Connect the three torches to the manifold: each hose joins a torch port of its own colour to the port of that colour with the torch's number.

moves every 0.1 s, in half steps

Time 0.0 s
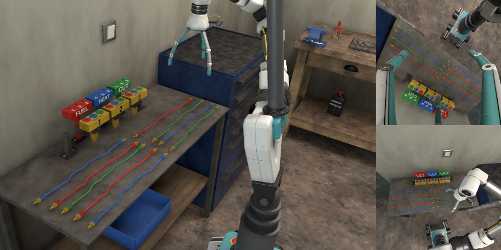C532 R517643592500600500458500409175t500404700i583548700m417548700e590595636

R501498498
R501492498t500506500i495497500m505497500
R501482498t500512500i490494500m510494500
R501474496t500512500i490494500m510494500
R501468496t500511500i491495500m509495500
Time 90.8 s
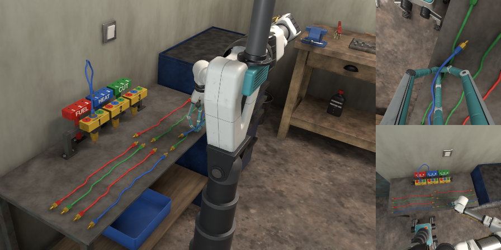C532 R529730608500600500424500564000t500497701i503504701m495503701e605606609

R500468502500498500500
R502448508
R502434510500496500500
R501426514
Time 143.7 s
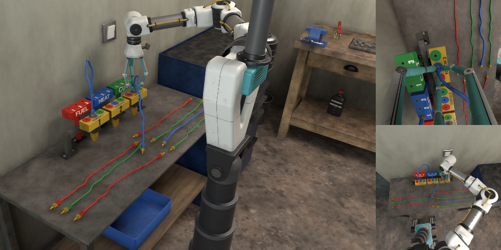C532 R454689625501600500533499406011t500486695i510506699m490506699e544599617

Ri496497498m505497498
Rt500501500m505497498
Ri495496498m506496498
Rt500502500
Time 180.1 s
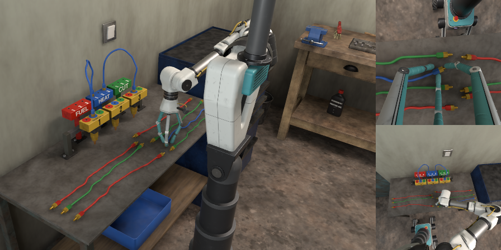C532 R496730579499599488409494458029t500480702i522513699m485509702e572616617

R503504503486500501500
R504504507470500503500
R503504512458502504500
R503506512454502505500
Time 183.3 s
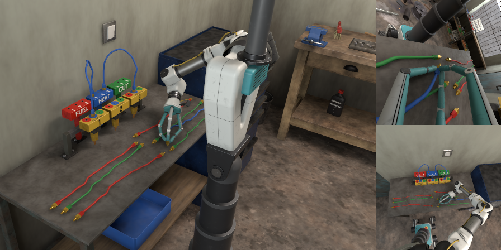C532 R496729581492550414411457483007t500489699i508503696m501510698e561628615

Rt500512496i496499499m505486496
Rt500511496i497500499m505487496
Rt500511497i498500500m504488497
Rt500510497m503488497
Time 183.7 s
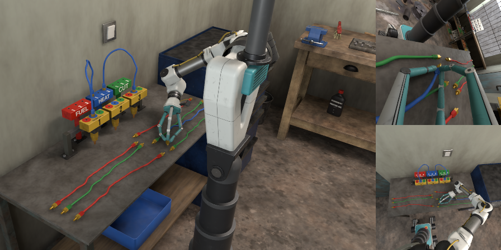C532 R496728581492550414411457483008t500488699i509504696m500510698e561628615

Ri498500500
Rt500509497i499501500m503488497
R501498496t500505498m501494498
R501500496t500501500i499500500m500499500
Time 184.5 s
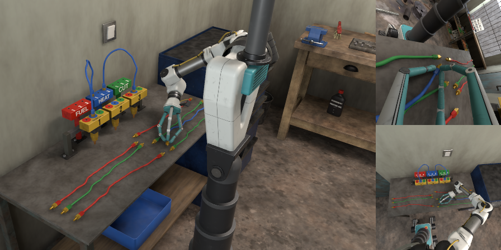C532 R496728581492551414411457482013t500485700i511505696m497512699e561627615

R500466492524500498500t500492499i508505501m488503500
R501464487540500495500t500489500i513509503m482503501
R501466485556500493500t500491500m484502501
R500468482568500492500i505504501m491500500
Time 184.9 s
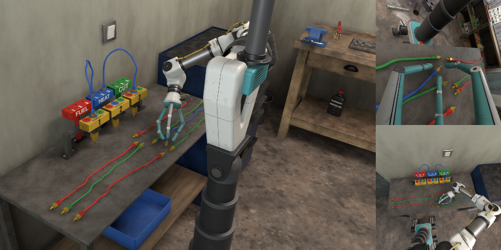C532 R496725581495569428410465473039t500474700i523513699m480514699e569618617

R497468478575500495500i500500501
R496468476577500494500
R494470475575500497500
R493474477567500497500
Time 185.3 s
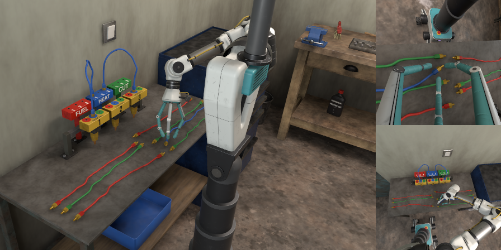C532 R497723580498592461410482461040t500474699i523513700m478514699e577611617

R493478479559500498500
R494484485547502499500
R495488489535502500500
R498492492520502499500
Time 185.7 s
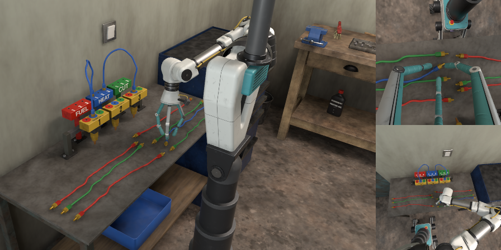C532 R496721579499599485409493459040t500474699i523513700m478514699e576611617

hold
hold
R500498498502500500500
hold
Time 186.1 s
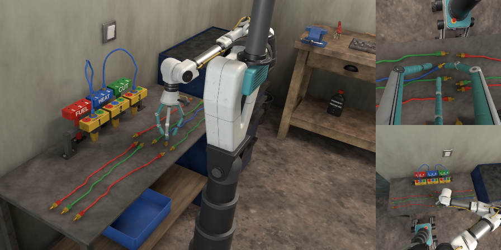C532 R496721579499599488409494459040t500474699i523513700m478514699e575611618

hold
R498510500500496500500
R496520501500492500500e492500502
R496520501
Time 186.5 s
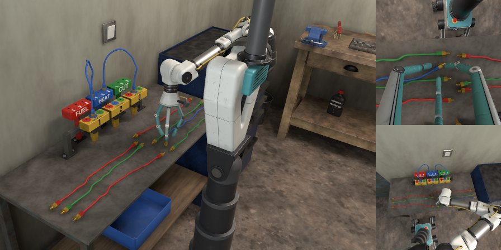C532 R495722580499599488410494457040t500474699i523513700m478514699e574612618

hold
hold
hold
R500498498
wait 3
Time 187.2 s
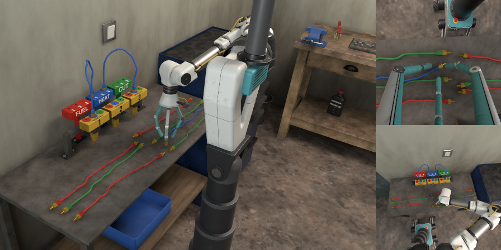C532 R495724580500599488411494455040t500474699i523513700m478514699e572612618

R501510498
R501522498
R501530498
R500528498
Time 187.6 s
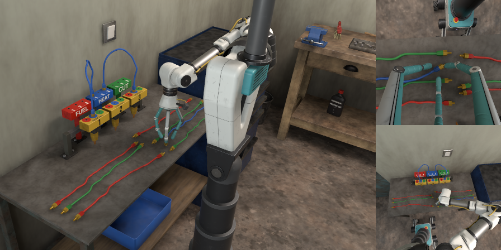C532 R495726580500599488411494455040t500474699i523513700m478514699e571613618

R501522496
R501516496
R501512498
R502510500
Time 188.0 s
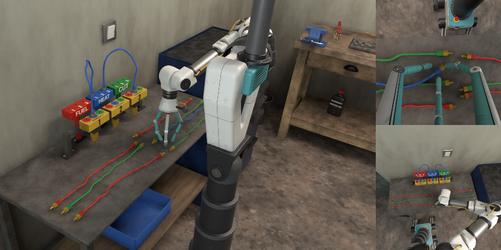C532 R495729580499599488411494456040t500474699i523514700m478514699e570614618

R502508500
Ri499499500
hold
hold
Rt500513500m511493500
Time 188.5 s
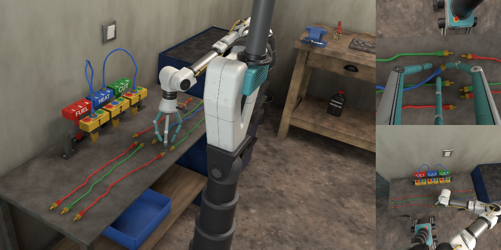C532 R494730580499599487411494455041t500474699i524514699m478514699e570614618

hold
hold
hold
hold
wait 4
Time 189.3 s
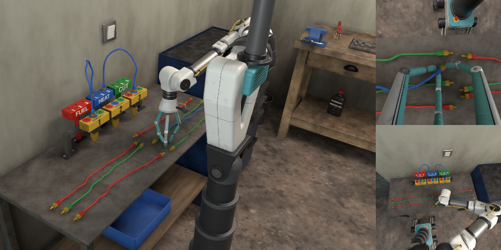C532 R494730580499599487411494455024t500487699i524514699m488507699e570614618

R505504503488500501500
R506504507473500500500
R505502511461500501500
R503500512455500502500
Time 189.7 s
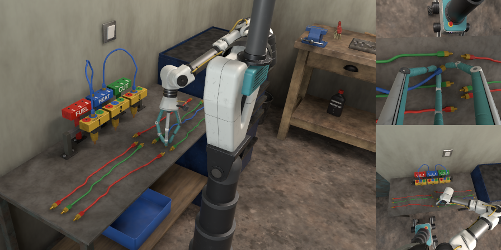C532 R495730580499596474411488457023t500488699i524514700m489508699e572613618

R501500512453500503500t500499501m500498501
R500500510452500505500t500498501m500497501
R500502510452500505500t500497502m500496502
R500502508451500503500t500496501m500495501
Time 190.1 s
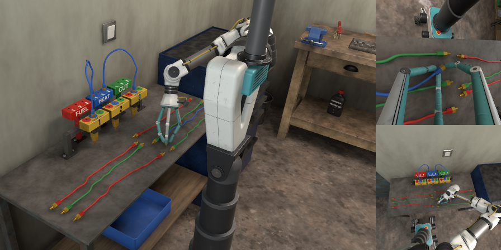C532 R495730581498586450411475461022t500487700i523513700m489506700e572613618

R502504508451500503500m499496500e465522500
R501504506451500503500
R501506506451500503500
R501506506451500503500
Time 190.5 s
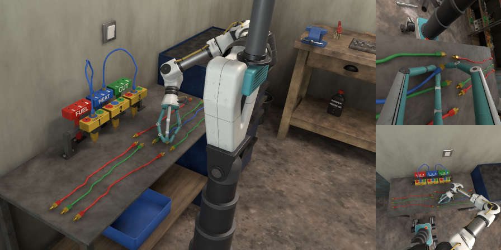C532 R495729582497570429411465469022t500486700i523513700m489504700e567617617

R501506504449500504500t500502500m499503499
R499504502454502505500t500503499m499506498
R498502500466502504500t500504499m499507498
Rt500502499m498501500
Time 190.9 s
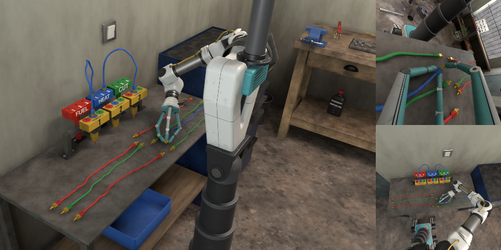C532 R495729582495552415412458479022t500489699i523513700m490511698e559626615

R501498498490500502500t500499500m498497502
R501496496
hold
hold
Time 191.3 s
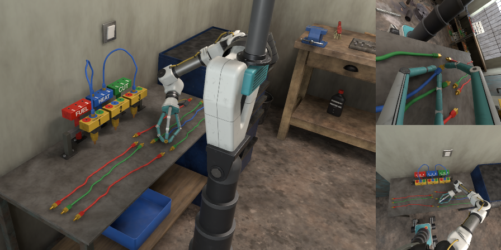C532 R495729582495550414412457480022t500487699i523513700m489509700e558628615

hold
Rt500501500i495497500m500497500
Ri490494500
Ri489494500
Rt500503499i497499498m504495498
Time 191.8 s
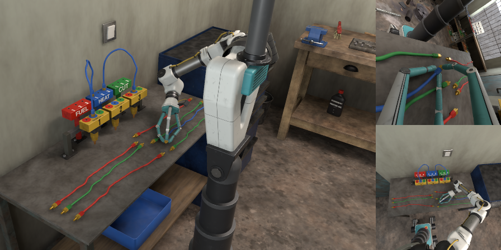C532 R495729582495550414412457480016t500487699i515508700m490508700e558628615

Rt500511497i491495496m513490495
R501496498t500517494i484491492m520486491
Rt500517494i482490493m521486491
R500494498t500511496i490495496m514489494
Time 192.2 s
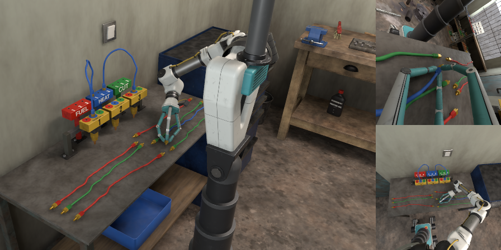C532 R495729582495550413412457480009t500490699i512506697m493508699e558628615

Ri491496497
hold
R501496496
hold
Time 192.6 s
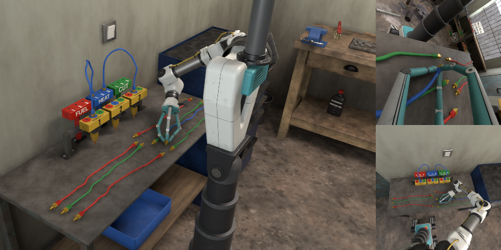C532 R495729582495550413412457480009t500490699i512506697m493508699e558628615

hold
hold
R500480498508502492500t500514495i488494496m517487492
R499458496516506482500t500522491i478488490m527481485
R497426495529512466500t500525489i474486488m530479483e543420519
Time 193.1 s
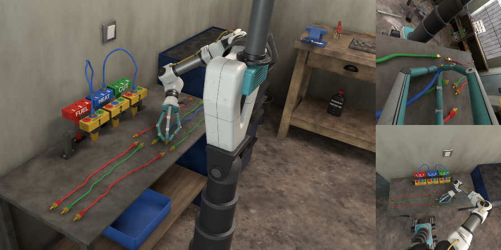C532 R495727582496553415411460479009t500491698i511505697m493508699e559625616

R494404491539520456500m531479483e550406519
R474386487552528443500t500526489i472485487m532477481
R453378484563536436500t500530486i467482482m537474476
R424378481572546432500t500533484i463480479m541472473
